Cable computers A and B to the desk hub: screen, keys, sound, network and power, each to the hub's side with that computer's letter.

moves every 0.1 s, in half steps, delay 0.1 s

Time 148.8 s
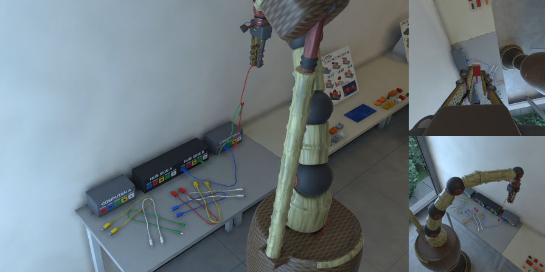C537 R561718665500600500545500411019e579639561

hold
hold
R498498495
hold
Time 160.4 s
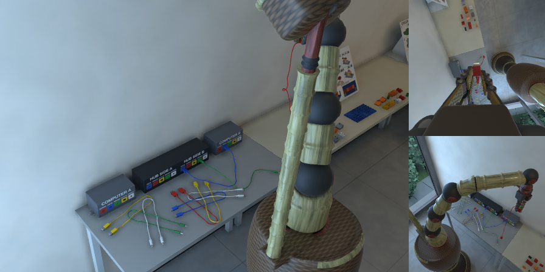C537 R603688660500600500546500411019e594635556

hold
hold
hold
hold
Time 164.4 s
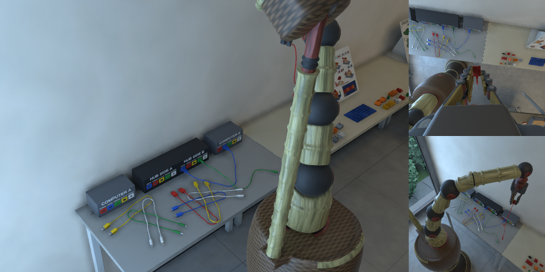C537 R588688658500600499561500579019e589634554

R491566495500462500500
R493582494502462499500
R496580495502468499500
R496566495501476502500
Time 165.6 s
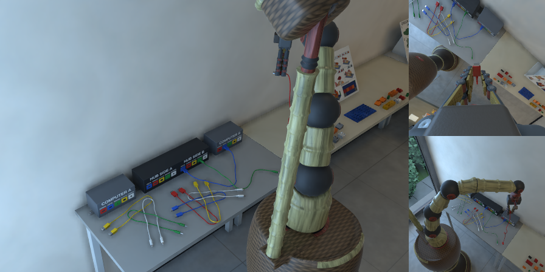C537 R586723658500600500519500598019e589635554

R498496496
hold
hold
R498496496
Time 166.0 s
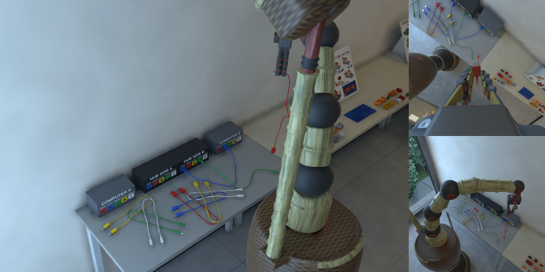C537 R585723658500600500519500598019e589636554

hold
hold
R498524496500492500500
R494552496500484500500
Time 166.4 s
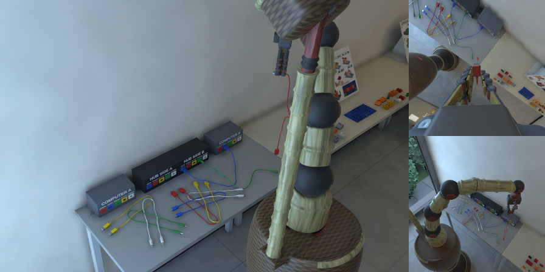C537 R585723658500600500518500598019e589635554

R477558497500476500500
R461538500502470499500
R451526498502464499500
R452526495500460500500
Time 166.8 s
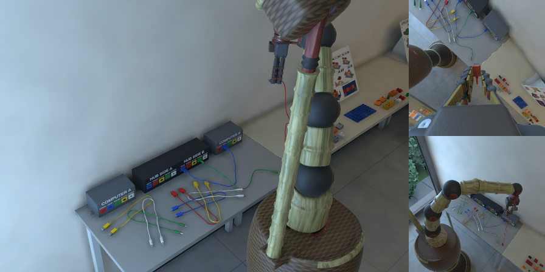C537 R580734658500600500501500600019e587637556

R460522493500460500500
R468520492500460500500
R473518488501460502500
R476516484501460502500
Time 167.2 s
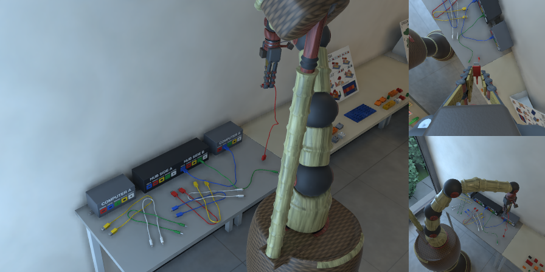C537 R572739657501600499473501596019e584638557

R476516484500462500500
R477514486500462500500
R476518484500460500500
R478520484500460500500
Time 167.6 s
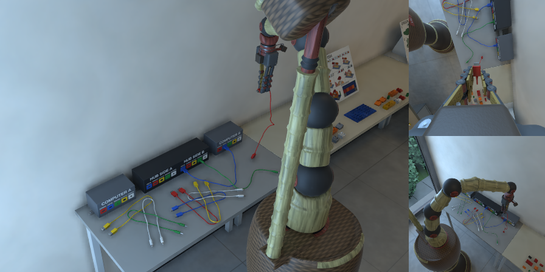C537 R568743655500600500448500585019e582638557

R477522477500460500500
R476524476500462500500
R476528471500462500500
R477532467500460500500
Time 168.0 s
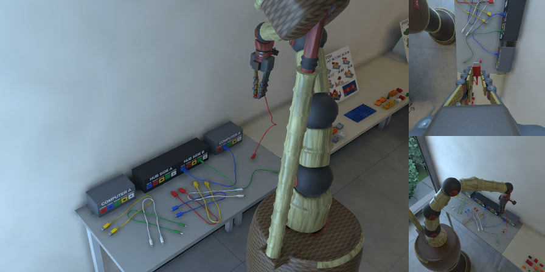C537 R563748651500600499427501568019e581638555

R474540461501460502500
R472548451501462502500
R469560439500470500500
R466570428500480500500
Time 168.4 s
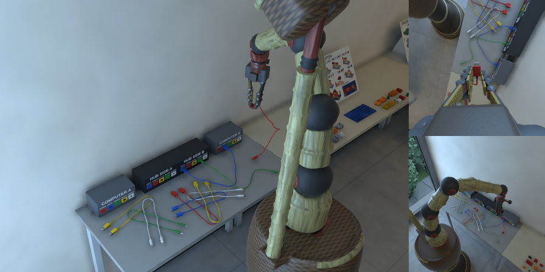C537 R558758643500600500411500546019e579638553

R464576422500500500500
R464574424500520500500
R468564437500534500500
R472552451501538502500
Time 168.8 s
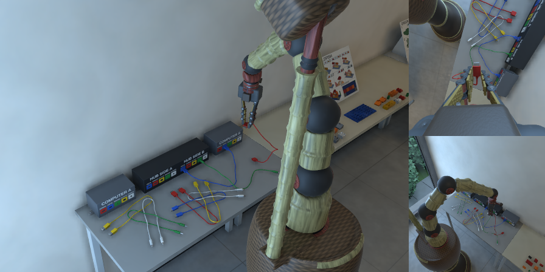C537 R551773629501600500413501549019e576639549

R473542464501540502500
R477536467499540503500
R476534469499540503500
R475530474501540502500
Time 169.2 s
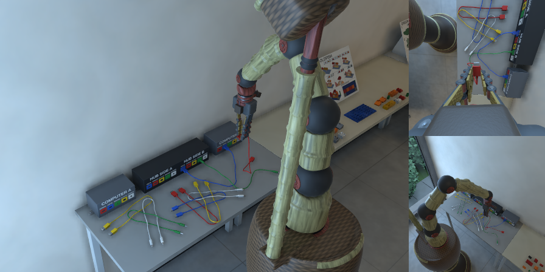C537 R546782621500600500429500571019e573640549

R474530476500540500500
R472528482500538500500
R471528484500538500500
R472528486501540502500
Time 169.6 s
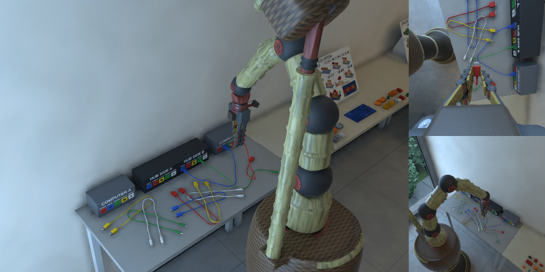C537 R540789617500600500451500587019e569642551

R474528485501540502500
R475526487501540502500
R474526490500540500500
R471528493501540502500
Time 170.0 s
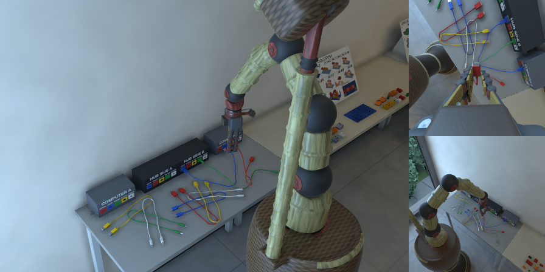C537 R534795615500600500478500597019e565645553

R468530497499538503500
R470528500501538502500
R470530500500540500500
R470530500501540502500
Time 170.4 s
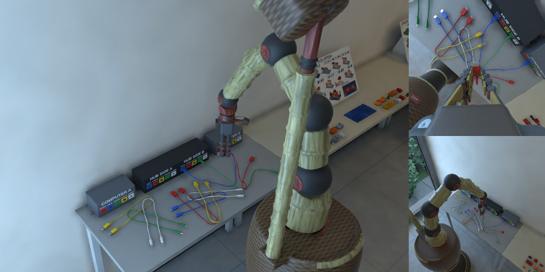C537 R528801614500600500505500600019e561649556

R467532504501540502500
R466534508501538502500
R464538512500538500500
R462540517501540502500
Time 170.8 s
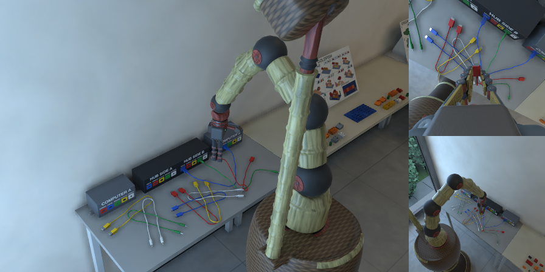C537 R521809616501600500532500595019e555655560

R459544520501540502500
R457550526501540502500
R452560534501538502500
R447568543501538502500
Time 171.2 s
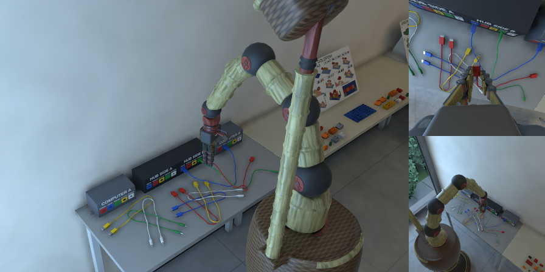C537 R512819620501600500557500582019e547663567

R446576550501534502500
R447576554501528502500
R454572551502518504500
R462566543503512503500
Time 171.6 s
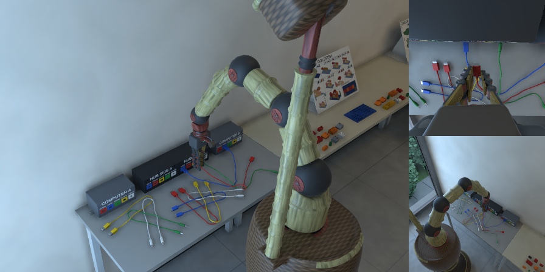C537 R500835630501600499574500568019e538680576

R474552531
R484536522503502501500
R492516512
hold
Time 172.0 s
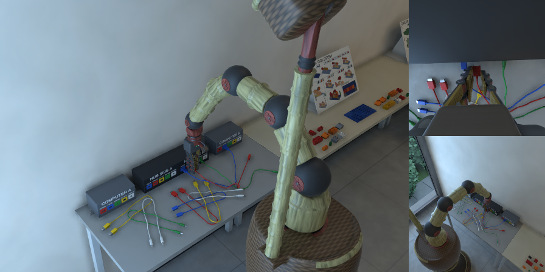C537 R495845636501600500576500565019e534692582

hold
R504496498
hold
hold
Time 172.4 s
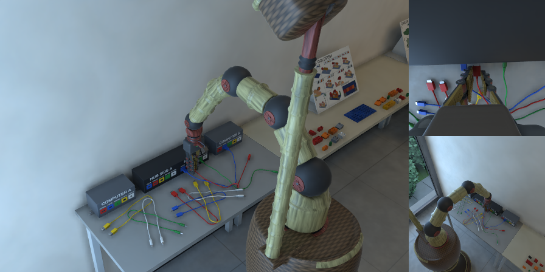C537 R495845636500600500576500565019e533693582

hold
R505496502
R507496501
hold
hold
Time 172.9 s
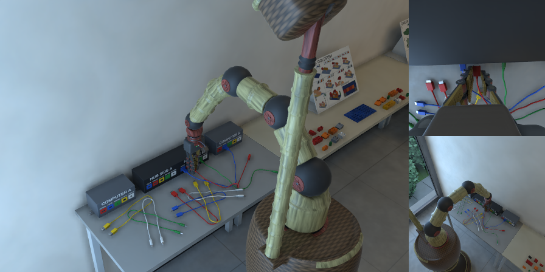C537 R495845637500600500576500565019e533694582

hold
R499496503
R496496506500502500500
R493496510
R491496510
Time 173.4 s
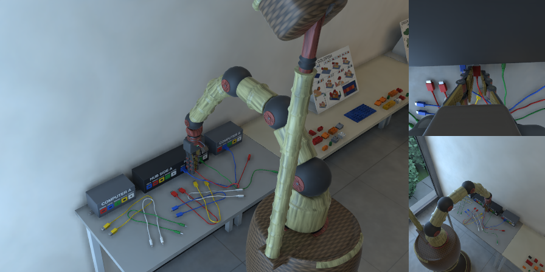C537 R495845637500600500576500564019e533694583

R490496513
R489496516
R485494522
R479494527
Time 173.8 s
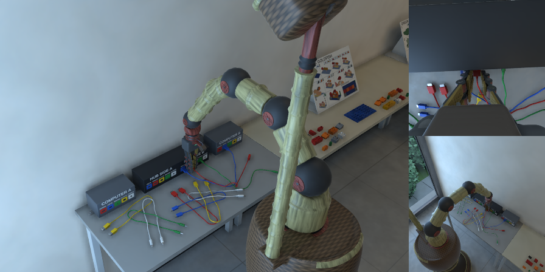C537 R493846639501600499577500564019e532696584

R481494526
R484494522
R494496511
R501496502
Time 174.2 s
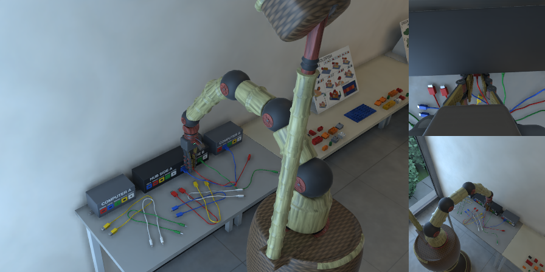C537 R492846640502600498577500564019e532698584

R504496498504500505500
R505496496
hold
R505496496
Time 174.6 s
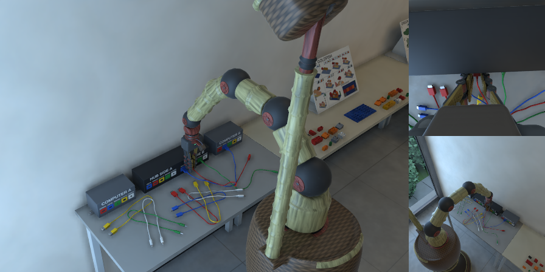C537 R492846640500600500577500564019e532696584

hold
hold
R505494496500500500510
R505494496500500500506e491504515
Re491506515
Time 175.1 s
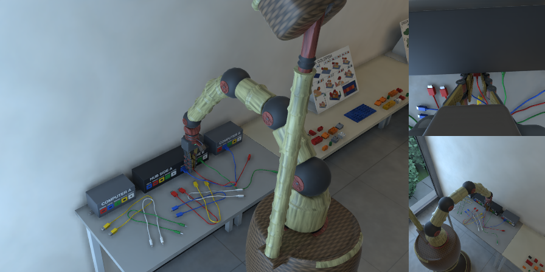C537 R492846640500600500577500564019e533696583

hold
hold
hold
R505490502500502500500
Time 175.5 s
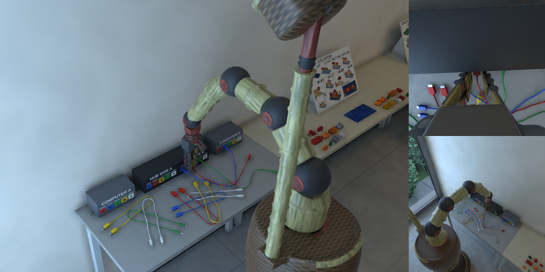C537 R493845640500600500577500564025e532695584

R509472505500504500500
R527454512500512500500
R553448521500522500500
R578460529500532500506
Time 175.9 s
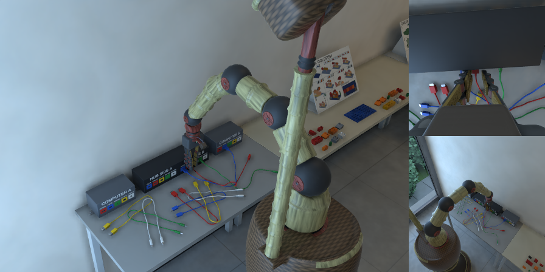C537 R494841641500600500579500562025e534691583

R593478533498536501500
R600492535498538501500
R601496536500538500500
R600498535500538500500
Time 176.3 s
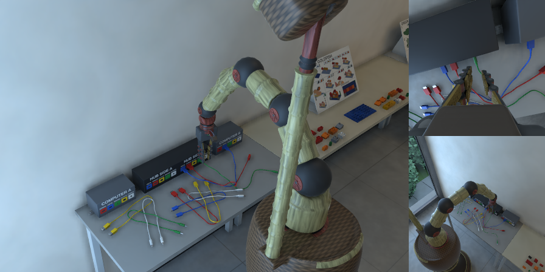C537 R511836647499600500591501541026e544686587

R600496535500536500500
R602496534499536498500
R603496536501538497500
R600498535502538499500
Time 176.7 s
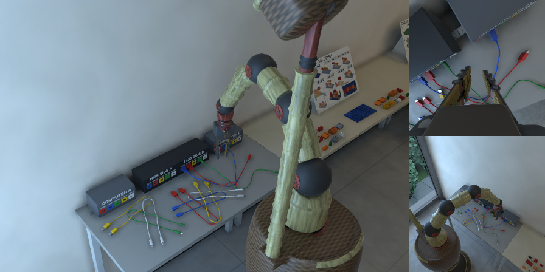C537 R531836655499600499599501516031e556685592

R599498535502538499500
R595504533500536500500
R588512531499534498500
R574518524499530498500
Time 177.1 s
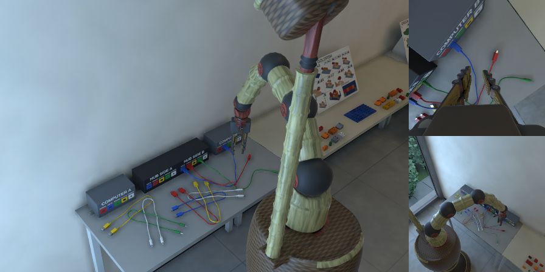C537 R551837662499600500599501490031e568686596

R558518518502524499500
R537514510502516499500
R518506501
hold
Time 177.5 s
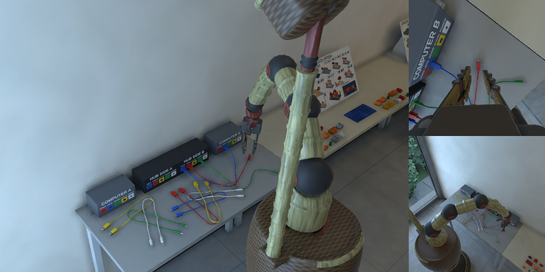C537 R564841667499600499596501473031e575691599

hold
hold
R499496498
hold
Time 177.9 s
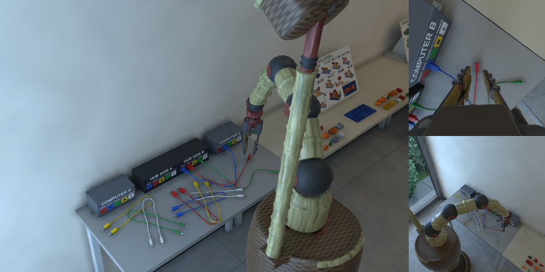C537 R564841667500600500596500472031e575691599

hold
R497496497
hold
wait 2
R499504507500504500494
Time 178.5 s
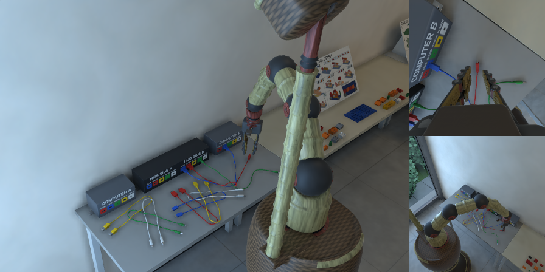C537 R564841667500600500596500472031e574691600

R499512513502508499500
R499526512
R500534504
R499532498
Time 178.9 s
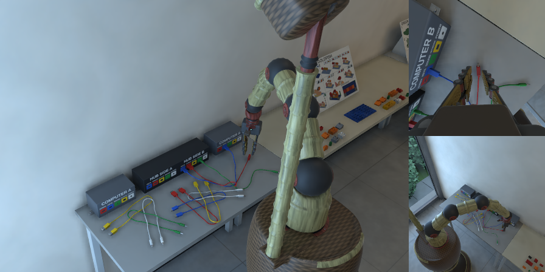C537 R563845669500600500595500469025e574694601

R499522498
R493506499
R488498499
R486490502
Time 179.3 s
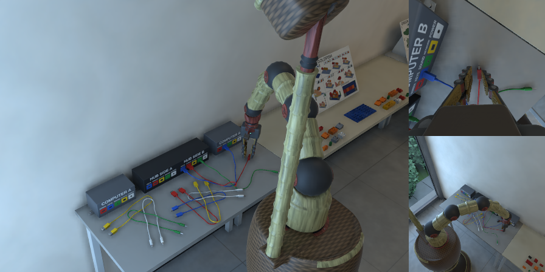C537 R563850670500600500595500469025e574699603

R486490502
R484488503
R486486502
R491472500
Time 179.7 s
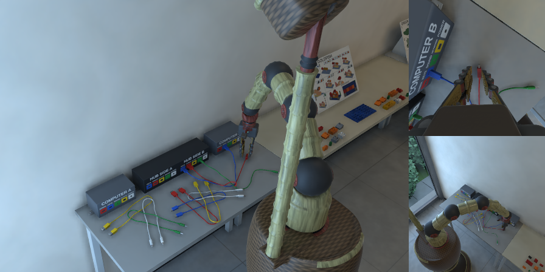C537 R560848670500600500595500469025e572698602

R498460495500500500512
R504458483
R506468473
R504484479
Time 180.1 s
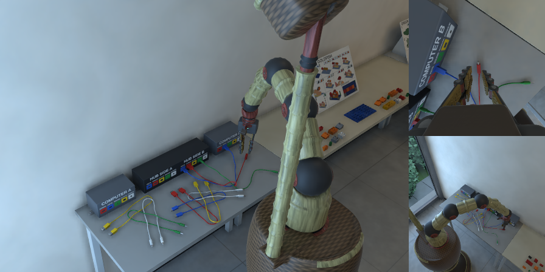C537 R560842669500600500595500469028e572693600

hold
hold
R499496498
hold
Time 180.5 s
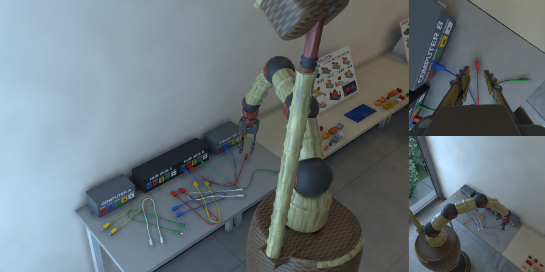C537 R560841667500600500595500469037e572691599

hold
hold
hold
hold
R507498510500498500500
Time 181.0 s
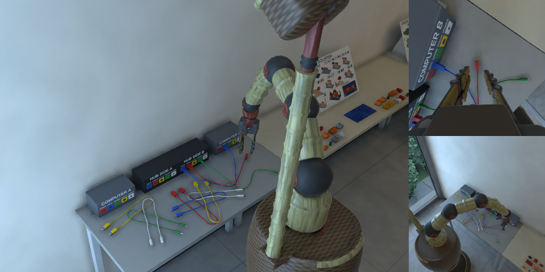C537 R560841667500600500595500469037e572691599

R515500520500494500488
R514500518
hold
hold
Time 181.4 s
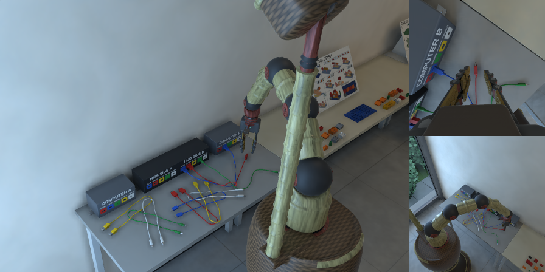C537 R562842670500600500596500471035e573693601

hold
hold
R499498498
R499516498
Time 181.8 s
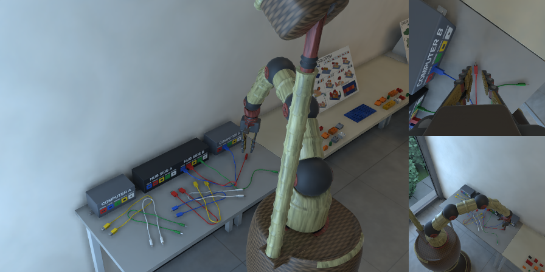C537 R562841670500600500596500471025e573693601

R501534497
R500540496
R501530497
R505512496
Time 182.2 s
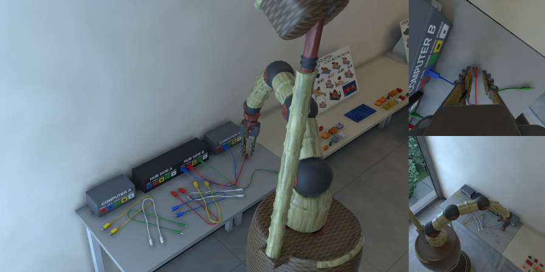C537 R562848670500600500596500471025e573698602

R512498493
R515488494
R516490493
R516496491
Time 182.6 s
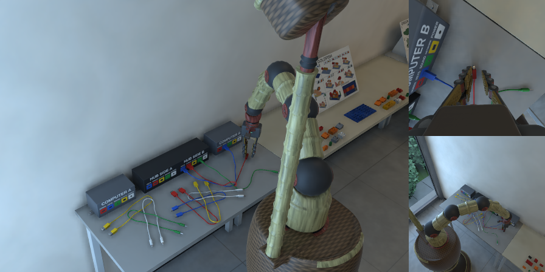C537 R564848670500600500596500471025e574698602

R516498491
R516500493
R515496494
R508476494
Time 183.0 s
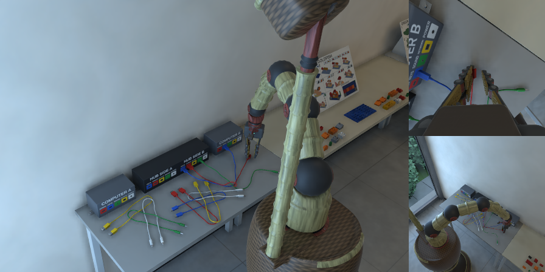C537 R568849669500600500596500471025e576697602

R497454493500500500512
R481450491
R469466483500500500500
R475482487
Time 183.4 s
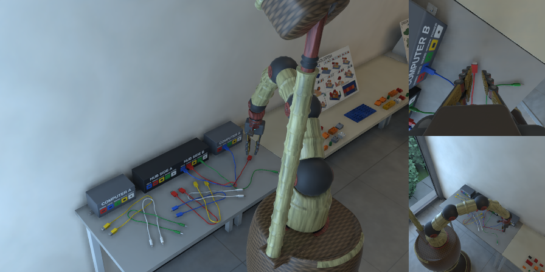C537 R566842667500600500596500471025e576692600

R489492494
hold
hold
hold
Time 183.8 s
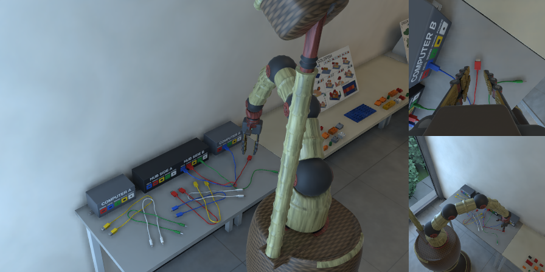C537 R564841667500600500596500471037e574691599

hold
hold
hold
hold
R501506497500506500494
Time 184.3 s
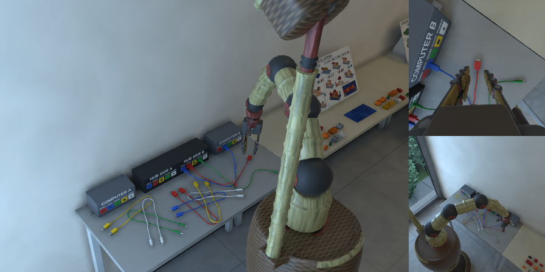C537 R564841666500600500596500471037e574690599

R501518497500512500500
R501536497500514500500
R500544500500512500500
R499542498
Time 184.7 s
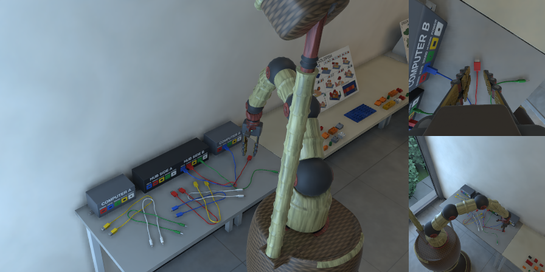C537 R564845667500600500594500465032e574694600

R499528498
R499512498503500501500
hold
R500496496
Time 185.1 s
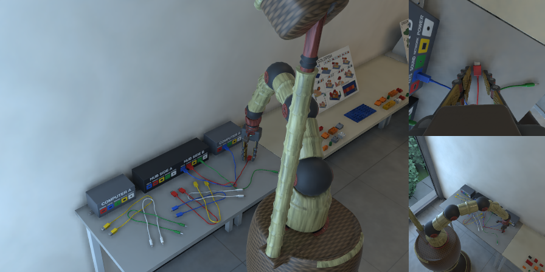C537 R564852667500600500593500463031e574699602

R500496496500500500481
hold
hold
hold
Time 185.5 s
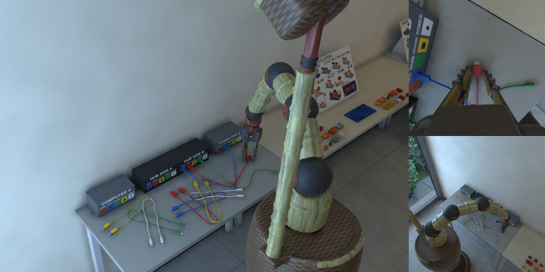C537 R564852666500600500593500463031e574699602

hold
hold
hold
hold
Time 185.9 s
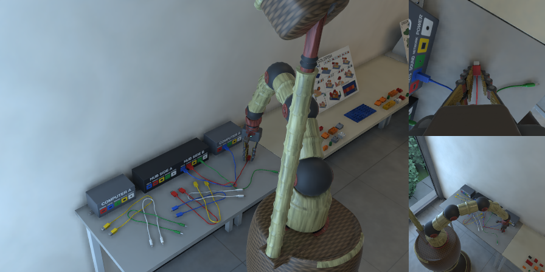C537 R564852667500600500593500463019e574699602

hold
R499496498500500500490
hold
hold
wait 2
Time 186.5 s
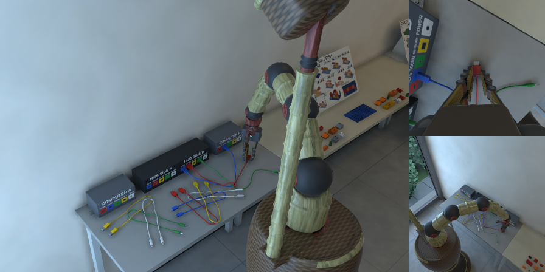C537 R564852667500600500593500463019e574699602

hold
hold
R498476495502496499500
R495458489502492499500
R492446486500482500500
